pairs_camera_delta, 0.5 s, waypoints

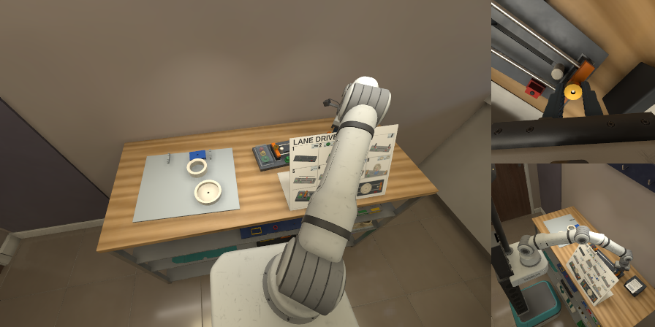R 432 -141 987, 0 62 79, 55 -66 51, 24. Base. Head -9 52. Camera 763, 0 -62 -78

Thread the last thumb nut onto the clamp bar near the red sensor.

position x=+0 y=+1 z=+1 rotation rx=+0.1 ry=+39.6 rz=+49.8 grip=-11 | base forward=+0 left=+0 turn_left=+0.0 | head pan=-0.2 tilt=-0.1
